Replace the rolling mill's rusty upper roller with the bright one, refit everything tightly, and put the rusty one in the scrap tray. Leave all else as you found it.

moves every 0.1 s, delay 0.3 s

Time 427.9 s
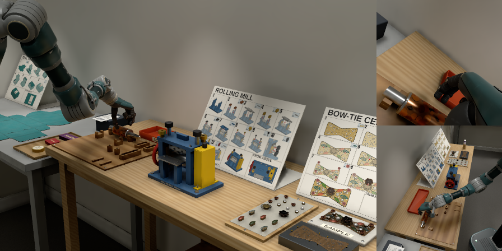C517 R432648730505600504570494571048t515515624i524578625m506578625r490540566l479539559e410598626

R500507499
R499502499
hold
hold
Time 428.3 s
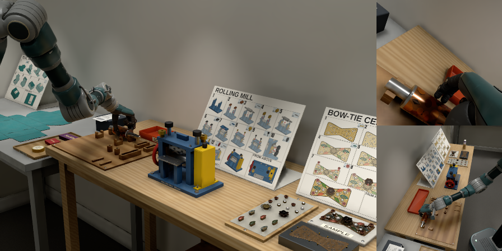C517 R433655730506600504570493571048t515515624i524578625m506578625r490540566l479539559e409599627

R499502499t500503500i500497500m500498500
R499505499t500505500i500495500m500495500
R499505499t500505500i500495500
R499504499t500504500i500495500m500495500
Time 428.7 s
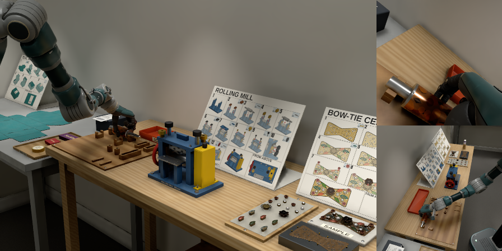C517 R433656730506600504570493571048t515515624i524578625m506578625r490540566l479539559e409599627

R499503499t500504500i500495500m500495500
Rt500504500i500495500m500495500
Rt500499500i500495500m500495500
Ri500498500m500495500
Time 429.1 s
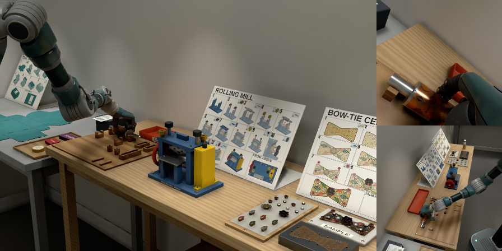C517 R433658730506600504570493571036t515521624i524572625m506572625r490540566l479539559e409598627

Rt500509498i500497499m500497499r500500499
Rt501518496i499493498m500494497r500500497l500500498
Rt502524494i499490497m500491496
Rr500500497l500500497
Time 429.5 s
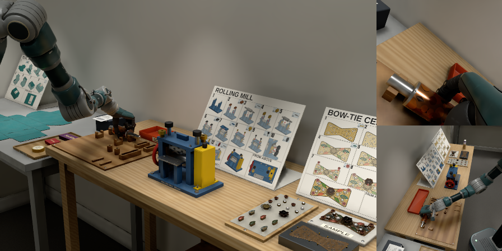C517 R433658730506600504570493571032t515520624i524568626m506568626r490540565l479539559e408598627

Rt501522494i499490497m499490496r500500497
Rr500501497l501501498
Rl501501498
Rm500491497r500501498l500501498
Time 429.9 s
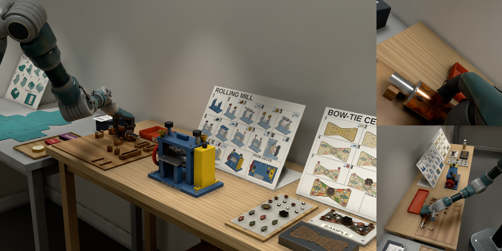C517 R433659730506600504570493571026t516525624i524566625m506566624r490541561l479540556e408598627

hold
Rm500492497r499501498l500500498
R499497499
R499493499l500501498
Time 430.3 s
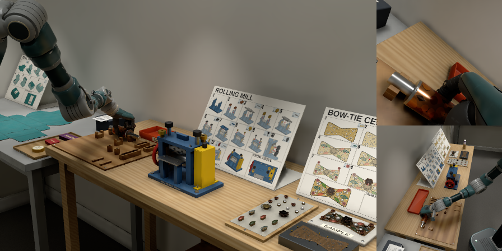C517 R433659730506600504570493571025t516525624i524565625m506565625r490543558l479541554e408598627

R499488499
R499480499
R499471499
R500462498
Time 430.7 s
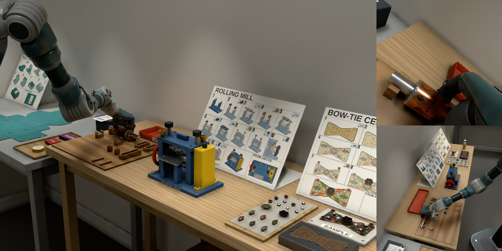C517 R433659729506600503570494571025t515525624i524565625m506565625r490544556l478541552e408599627

R503453494
R511457483501501500500
R520468470500502500500
R525480460499503501500e522504470
